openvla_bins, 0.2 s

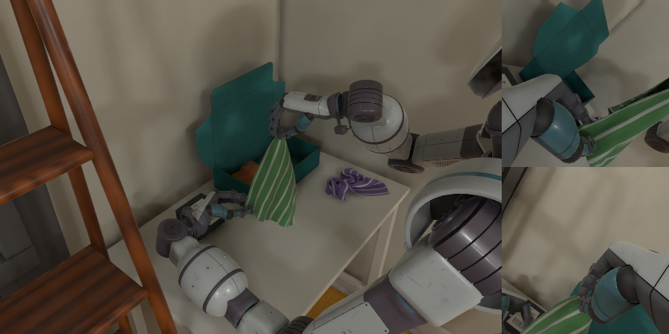R 79 -95 1149, -42 56 71, -75 -65 7, 0, tips 22 51 151, 30 70 154, 6 69 153. L -14 118 1278, 98 4 20, 15 58 -80, 20, tips 22 -38 153, 30 -77 155, 6 -79 155. Base. Camera 999, -1 -81 -58

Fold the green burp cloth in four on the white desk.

128 128 128 128 128 128 0 128 128 128 128 128 128 128 128 128 128 128 128 128 128 128 14 128 124 127 128 131 127 128 130 128 128 128 128
